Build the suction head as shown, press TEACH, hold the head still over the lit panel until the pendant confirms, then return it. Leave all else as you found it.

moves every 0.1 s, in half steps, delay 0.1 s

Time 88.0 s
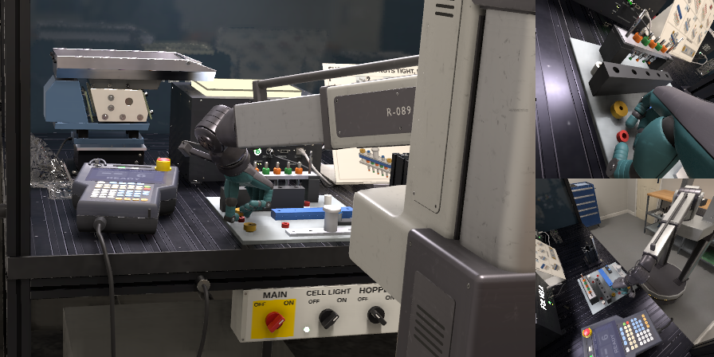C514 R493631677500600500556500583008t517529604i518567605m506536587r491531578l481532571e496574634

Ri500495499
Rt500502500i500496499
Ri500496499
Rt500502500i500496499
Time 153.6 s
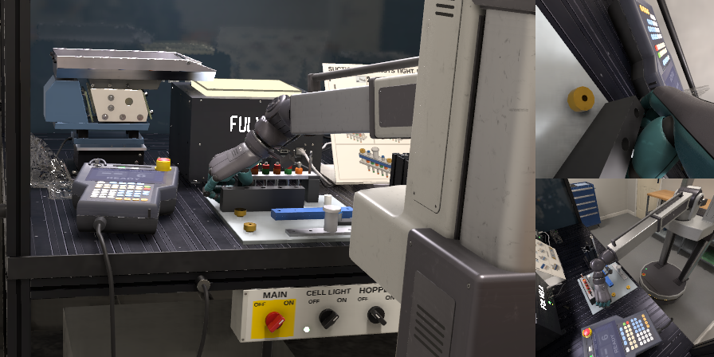C514 R484630705494593535404504473001t518532604i519561604m506536586r491531578l482532570e522575676

Rm500498496r500499496
Rt500505498i501493497m500498496r500499496l502500496
Rm500498496r500499496l501499496
Rt499505498m500499496r500499496l501499496
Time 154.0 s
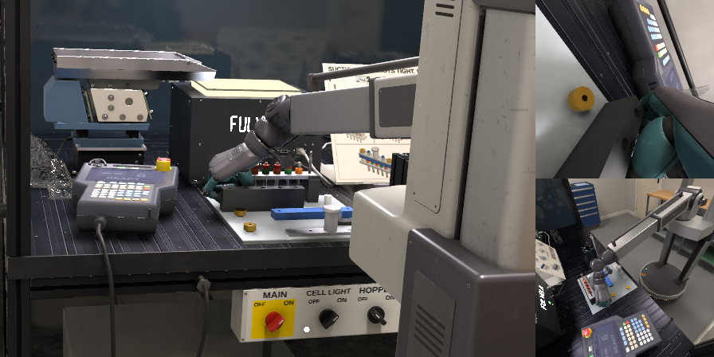C514 R484630705494593535404504473000t518534603i519560604m506534581r492530574l483531565e522575676

Rm500499496r500499496l501499496
R502496500m501499496r500499496l501500496
R502478500m501499496r500499496
R502458500i502492496m500499496r500499496
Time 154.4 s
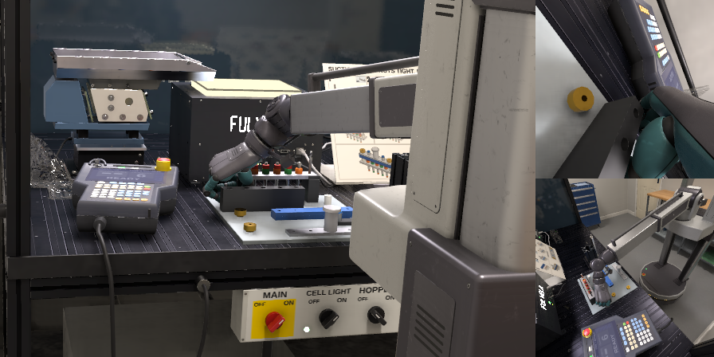C514 R484629705494593535404504473000t518535604i519560604m507532576r492529569l484530559e522574676

R502436500m500500496r500500496l500501498
R503426496
R510440480
R518468459m500500498r500500497
